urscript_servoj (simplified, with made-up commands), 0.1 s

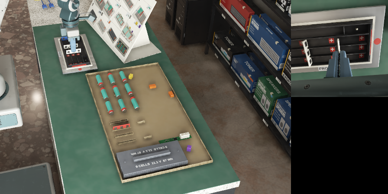R joints -30 29 3 120 -3 31 36, 422 231 59, 1 0 -100, -1 -100 0, 2. Torso joints 548. Base. Camera 218 -1300 1105, 25 71 -65, 95 -30 4
servoj([-0.5295, 0.4974, 0.0452, 2.1006, -0.0475, 0.5387, 0.6199])
rq_move(251)
set_torso([0.548])
set_base([0.000, 0.000, 0.0000])

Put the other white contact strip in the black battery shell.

servoj([-0.5333, 0.5036, 0.0476, 2.0978, -0.0454, 0.5324, 0.6240])
rq_move(255)
set_base([0.000, 0.000, 0.0002])
